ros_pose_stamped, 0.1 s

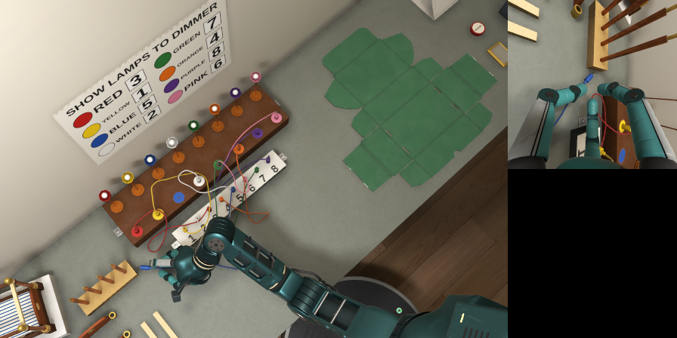R 640 37 842, 72 26 -64, 59 -71 39, 21, tips 0 -18 152, 16 9 152, -16 10 153. Base. Camera 352 89 2211, 13 -27 -96, -91 -41 0
pose: {position: {x: 0.6404, y: 0.0372, z: 0.8420}, orientation: {x: 0.821, y: 0.382, z: 0.422, w: 0.039}}
gripper: {position: 0.0206}
thumb: {thumb_x: 0.0000, thumb_y: -0.0184, thumb_z: 0.1525}
index: {index_x: 0.0159, index_y: 0.0092, index_z: 0.1523}
middle: {middle_x: -0.0165, middle_y: 0.0095, middle_z: 0.1530}
base: {forward: 0.0000, left: 0.0000, turn_left: 0.000}

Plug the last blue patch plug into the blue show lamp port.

pose: {position: {x: 0.6410, y: 0.0396, z: 0.8329}, orientation: {x: 0.822, y: 0.383, z: 0.420, w: 0.036}}
gripper: {position: 0.0204}
thumb: {thumb_x: 0.0000, thumb_y: -0.0183, thumb_z: 0.1524}
index: {index_x: 0.0163, index_y: 0.0088, index_z: 0.1523}
middle: {middle_x: -0.0165, middle_y: 0.0093, middle_z: 0.1530}
